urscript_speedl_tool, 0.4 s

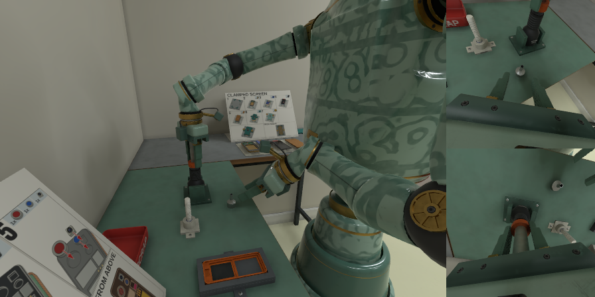R -94 253 604, 0 100 0, 57 0 -82, 37. L 59 314 520, -70 64 33, 43 0 90, 46. Base. Camera 374, -1 33 94, 100 2 0

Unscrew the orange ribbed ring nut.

speedl(in_tool([-0.002, 0.000, 0.000, -0.01, -0.01, -1.94]), a=5) # right
rq_move(192) # right
speedl(in_tool([0.000, 0.000, 0.000, 0.00, 0.00, 0.00]), a=5) # left
rq_move(148) # left
set_base([0.000, 0.000, 0.000])
